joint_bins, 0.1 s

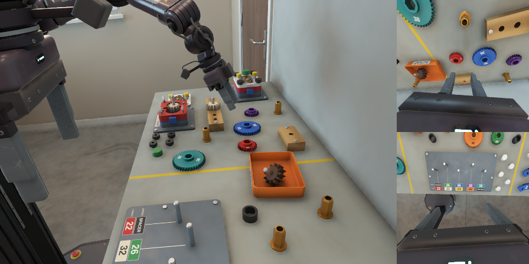R joints 14 136 -9 117 -74 43 113, 340 -437 313, 0 0 -100, 0 -100 0, 110. L joints 106 14 -119 74 -48 6 -50, 661 24 139, 39 -19 -90, 42 91 0, 37. Torso joints 766. Base. Camera 483 -712 470, 8 87 -49, 99 -14 -9

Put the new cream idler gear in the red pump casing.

128 128 128 128 128 128 128 255 129 132 126 121 115 142 128 92 128 128 128 128
